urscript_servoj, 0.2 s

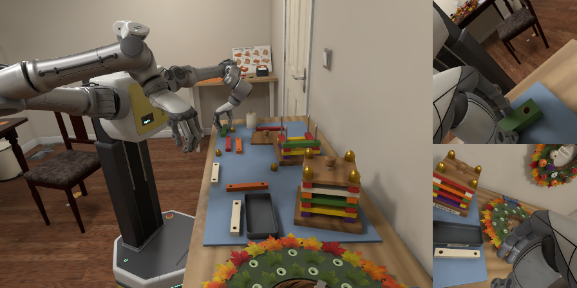R joints 100 95 -79 114 -95 74 -127, 544 -343 260, 0 0 -100, 98 -18 0, 30, tips 15 27 134, 25 73 135, 7 74 135, -11 74 132. L joints 36 83 -37 143 123 -93 -93, 307 312 27, 0 0 -100, 95 32 0, 19, tips 16 -32 134, 25 -67 136, 6 -67 135, -12 -66 132. Torso joints 648. Base. Camera 954 -881 558, -46 78 -42, 88 47 -8
servoj([1.7382, 1.6599, -1.3706, 1.9875, -1.6621, 1.2880, -2.2093]) # right
rq_move(181) # right
set_thumb([0.015, 0.027, 0.134]) # right
set_index([0.025, 0.073, 0.135]) # right
set_middle([0.007, 0.074, 0.135]) # right
set_ring([-0.011, 0.074, 0.132]) # right
servoj([0.6246, 1.4515, -0.6411, 2.4967, 2.1435, -1.6223, -1.6304]) # left
rq_move(209) # left
set_thumb([0.016, -0.032, 0.134]) # left
set_index([0.025, -0.067, 0.136]) # left
set_middle([0.006, -0.067, 0.135]) # left
set_ring([-0.012, -0.066, 0.132]) # left
set_torso([0.648])
set_base([0.000, 0.000, 0.0000])

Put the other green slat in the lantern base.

rq_move(183) # right
servoj([0.6525, 1.4714, -0.6161, 2.4965, 2.1988, -1.6292, -1.6187]) # left
rq_move(245) # left
set_thumb([0.018, -0.054, 0.127]) # left
set_index([0.023, -0.054, 0.132]) # left
set_middle([0.007, -0.062, 0.133]) # left
set_ring([-0.012, -0.063, 0.131]) # left
set_base([0.000, 0.000, 0.0002])
